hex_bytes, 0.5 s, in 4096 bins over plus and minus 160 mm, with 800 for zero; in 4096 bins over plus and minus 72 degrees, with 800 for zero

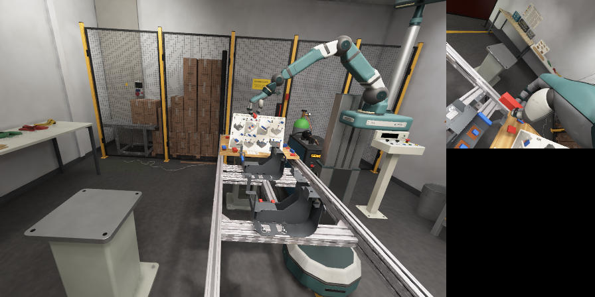R 203 177 1150, 0 100 8, -100 0 -2, 8, tips 14 36 125, 21 59 126, 4 60 125. Base. Camera 517, 2 34 94, 100 -5 0

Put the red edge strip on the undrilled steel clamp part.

800800800800800800FFF800800800800800800800800800EB47FE7FE
